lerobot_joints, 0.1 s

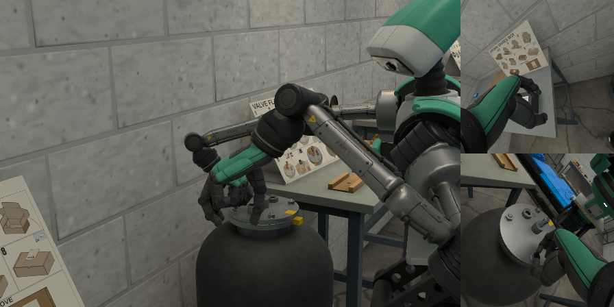R joints 94 7 -107 36 -69 114 15, 535 -139 32, 0 -1 -100, -97 -26 1, 5, tips 17 32 106, 18 60 109, 7 45 63, -10 42 56, -22 41 51. L joints 137 114 -97 137 81 -91 31, 339 399 231, 0 -1 -100, -99 -17 0, 44, tips 15 -17 125, 24 -76 125, 6 -77 125, -10 -40 66, -22 -39 60. Torso joints 249. Base. Camera 52 1200 567, 33 -91 -26, -94 -34 -3
{"right_j1.pos": 94.4, "right_j2.pos": 6.5, "right_j3.pos": -106.8, "right_j4.pos": 36.3, "right_j5.pos": -68.5, "right_j6.pos": 114.3, "right_j7.pos": 15.1, "right_grip.pos": 5, "right_thumb_x.pos": 17.5, "right_thumb_y.pos": 32.5, "right_thumb_z.pos": 106.4, "right_index_x.pos": 17.9, "right_index_y.pos": 60.0, "right_index_z.pos": 108.8, "right_middle_x.pos": 6.6, "right_middle_y.pos": 45.0, "right_middle_z.pos": 62.8, "right_ring_x.pos": -10.4, "right_ring_y.pos": 42.0, "right_ring_z.pos": 56.2, "right_little_x.pos": -21.7, "right_little_y.pos": 41.3, "right_little_z.pos": 50.9, "left_j1.pos": 136.5, "left_j2.pos": 113.7, "left_j3.pos": -96.5, "left_j4.pos": 136.9, "left_j5.pos": 81.5, "left_j6.pos": -90.8, "left_j7.pos": 31.4, "left_grip.pos": 46, "left_thumb_x.pos": 15.1, "left_thumb_y.pos": -17.2, "left_thumb_z.pos": 124.5, "left_index_x.pos": 23.8, "left_index_y.pos": -76.1, "left_index_z.pos": 125.4, "left_middle_x.pos": 6.4, "left_middle_y.pos": -76.7, "left_middle_z.pos": 125.4, "left_ring_x.pos": -9.6, "left_ring_y.pos": -40.4, "left_ring_z.pos": 66.4, "left_little_x.pos": -21.7, "left_little_y.pos": -39.5, "left_little_z.pos": 59.6, "t1.pos": 249.3, "forward.pos": 0.0, "left.pos": 0.0, "turn_left.pos": 0.0}

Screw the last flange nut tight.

{"right_j1.pos": 92.6, "right_j2.pos": 11.7, "right_j3.pos": -101.4, "right_j4.pos": 36.3, "right_j5.pos": -60.7, "right_j6.pos": 109.5, "right_j7.pos": 37.8, "right_grip.pos": 0, "right_thumb_x.pos": 17.7, "right_thumb_y.pos": 37.3, "right_thumb_z.pos": 103.8, "right_index_x.pos": 19.1, "right_index_y.pos": 53.1, "right_index_z.pos": 105.0, "right_middle_x.pos": 6.6, "right_middle_y.pos": 45.1, "right_middle_z.pos": 62.8, "right_ring_x.pos": -10.1, "right_ring_y.pos": 41.8, "right_ring_z.pos": 56.5, "right_little_x.pos": -21.4, "right_little_y.pos": 41.7, "right_little_z.pos": 50.5, "left_j1.pos": 136.5, "left_j2.pos": 113.6, "left_j3.pos": -96.6, "left_j4.pos": 136.9, "left_j5.pos": 81.5, "left_j6.pos": -90.8, "left_j7.pos": 31.5, "left_grip.pos": 46, "left_thumb_x.pos": 15.1, "left_thumb_y.pos": -17.3, "left_thumb_z.pos": 124.5, "left_index_x.pos": 23.8, "left_index_y.pos": -76.1, "left_index_z.pos": 125.4, "left_middle_x.pos": 6.4, "left_middle_y.pos": -76.7, "left_middle_z.pos": 125.4, "left_ring_x.pos": -9.6, "left_ring_y.pos": -40.4, "left_ring_z.pos": 66.5, "left_little_x.pos": -21.3, "left_little_y.pos": -39.5, "left_little_z.pos": 58.9, "t1.pos": 249.3, "forward.pos": 0.0, "left.pos": 0.0, "turn_left.pos": 0.0}
